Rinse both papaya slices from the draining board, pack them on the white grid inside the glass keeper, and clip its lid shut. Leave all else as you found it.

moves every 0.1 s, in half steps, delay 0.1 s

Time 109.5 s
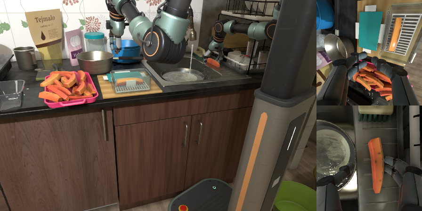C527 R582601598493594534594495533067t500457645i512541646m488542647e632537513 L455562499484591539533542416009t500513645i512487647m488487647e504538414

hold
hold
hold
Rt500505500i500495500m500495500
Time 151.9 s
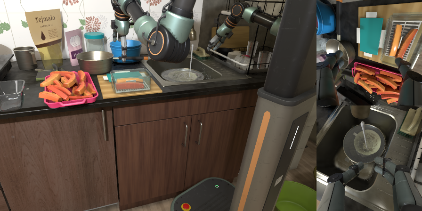C527 R573572566462584539571500571023t500479646i512520647m488520647e649537487 L459562503485591540532542415119t500569646i512433647m488433647e507538417

hold
hold
hold
hold
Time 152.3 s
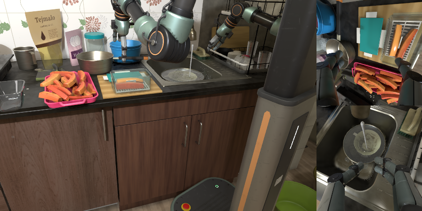C527 R573572566462584539571500571023t500479646i512520647m488520647e649537487 L459562503485591540532542415119t500569646i512433647m488433647e507538417

hold
hold
hold
hold
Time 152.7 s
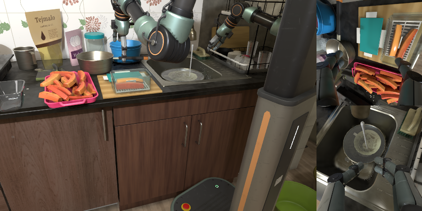C527 R573572566462584539571500571023t500479646i512520647m488520647e649537487 L459562503485591540532542415119t500569646i512433647m488433647e507538417

hold
hold
hold
hold
